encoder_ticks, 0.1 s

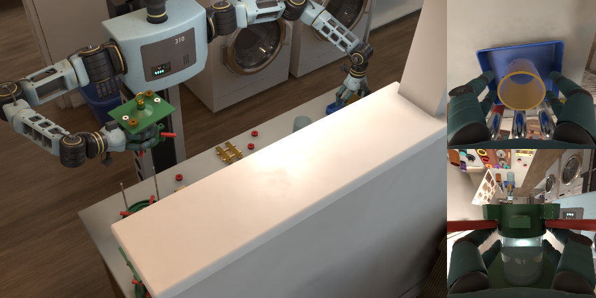R joints 113 90 -112 110 -15 80 4, 364 -223 367, -15 96 -25, -99 -15 0, 70, tips 19 -42 131, 19 44 131, -19 39 131, -19 -39 131. L joints 101 85 -128 67 -77 65 64, 371 633 65, 0 0 -100, 8 100 0, 86, tips 19 51 131, 19 -51 131, -19 -51 131, -19 51 132. Torso joints 710. Base. Camera 1380 -587 1343, -60 37 -71, 54 84 -2
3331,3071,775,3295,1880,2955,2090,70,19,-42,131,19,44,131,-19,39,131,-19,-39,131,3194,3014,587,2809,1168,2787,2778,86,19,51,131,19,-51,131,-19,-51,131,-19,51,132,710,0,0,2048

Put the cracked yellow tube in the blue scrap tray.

3331,3072,776,3296,1881,2955,2091,55,18,-29,130,22,23,129,-16,21,130,-16,-22,129,3236,3046,620,2839,1119,2849,2793,87,19,51,131,19,-51,131,-19,-52,131,-19,51,132,710,0,0,2048
